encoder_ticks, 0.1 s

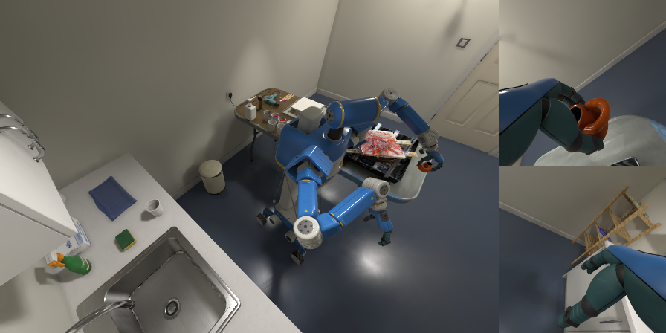R joints 63 72 -35 139 69 -111 92, 452 -207 350, 0 0 -100, 92 -38 0, 89, tips 15 -6 124, 21 98 127, 4 99 125. L joints 92 116 -107 116 72 -42 47, 482 507 246, 0 0 -100, -95 -31 0, 58, tips 16 -8 125, 21 -80 125, 4 -81 125. Torso joints 601. Base. Camera 353 -816 1171, -51 41 -76, 65 76 -2
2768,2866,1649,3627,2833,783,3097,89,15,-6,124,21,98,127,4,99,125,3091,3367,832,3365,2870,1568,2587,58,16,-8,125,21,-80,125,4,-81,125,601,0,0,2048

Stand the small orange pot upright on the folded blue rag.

2767,2866,1649,3627,2832,784,3096,89,15,-6,125,21,101,125,4,100,126,3106,3358,881,3456,2841,1493,2665,43,17,-39,119,20,-61,122,5,-68,123,601,0,0,2048
